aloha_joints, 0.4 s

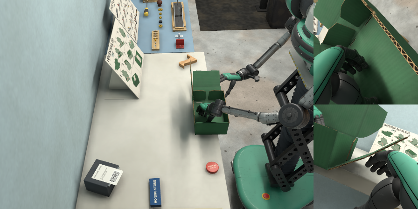R joints -19 34 -28 79 26 34 16, 354 -201 803, 59 42 -69, 74 4 67, 85, tips 15 -3 125, 21 99 123, 4 97 125, -12 98 121, -28 97 106. L joints 32 23 -58 69 74 -43 -78, 461 32 818, 27 -3 -96, 3 100 -2, 59, tips 13 -11 124, 20 -83 124, 4 -87 125, -12 -87 122, -28 -89 109. Torso joints 424. Base. Camera 661 1236 2085, 2 -72 -69, -100 0 -4
[0.566, 0.408, -1.020, 1.200, 1.295, -0.749, -1.359, 0.61, 0.013, -0.011, 0.124, 0.020, -0.083, 0.124, 0.004, -0.087, 0.125, -0.012, -0.087, 0.122, -0.028, -0.089, 0.109, -0.324, 0.591, -0.491, 1.376, 0.456, 0.592, 0.285, 0.89, 0.015, -0.003, 0.125, 0.021, 0.099, 0.123, 0.004, 0.097, 0.125, -0.012, 0.098, 0.121, -0.028, 0.097, 0.106, 0.424, 0.000, 0.000, 0.000]

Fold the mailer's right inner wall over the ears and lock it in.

[0.567, 0.384, -1.023, 1.138, 1.308, -0.742, -1.399, 0.66, 0.015, -0.008, 0.125, 0.021, -0.086, 0.125, 0.004, -0.086, 0.125, -0.012, -0.086, 0.122, -0.028, -0.090, 0.109, -0.306, 0.742, -0.529, 1.599, 0.499, 0.341, 0.404, 0.88, 0.015, -0.003, 0.125, 0.022, 0.096, 0.124, 0.004, 0.097, 0.125, -0.013, 0.098, 0.121, -0.028, 0.098, 0.106, 0.423, 0.000, 0.000, 0.000]
